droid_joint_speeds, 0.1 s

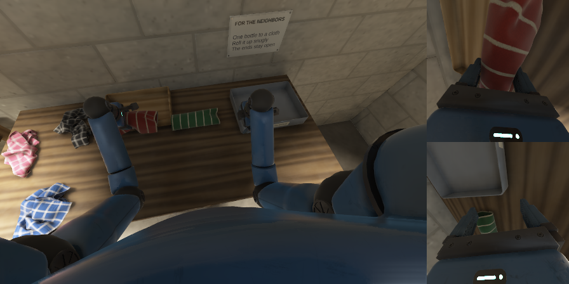R joints 3 9 124 1 -113 -92, 506 -234 129, 34 0 -94, -94 1 -34, 93. L joints 9 20 104 4 -97 82, 621 289 121, 46 0 -89, -89 1 -46, 67. Torso joints 658. Base. Camera 95 -12 745, 47 -9 -88, -19 -98 0

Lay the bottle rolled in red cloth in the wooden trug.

[0.00, 0.00, 0.00, 0.00, 0.00, 0.00, 0.01, -0.09, 0.40, -0.68, -0.04, 0.36, 0.06, 0.37, 0.000, 0.000, 0.000, 0.00]
